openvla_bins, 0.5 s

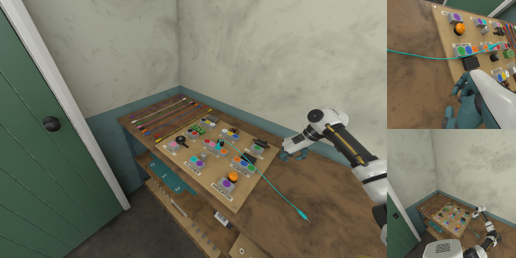R 430 138 645, 27 74 62, -96 16 23, 13, tips 17 27 107, 17 67 108, 7 44 74, -10 40 66, -22 39 59. Base. Head -16 34. Camera 559, 1 -79 -61

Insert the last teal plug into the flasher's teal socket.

102 187 103 87 70 102 35 128 128 128 128 128 128 128 128 128 128 128 128 128 128 128 128 128 128 128 128
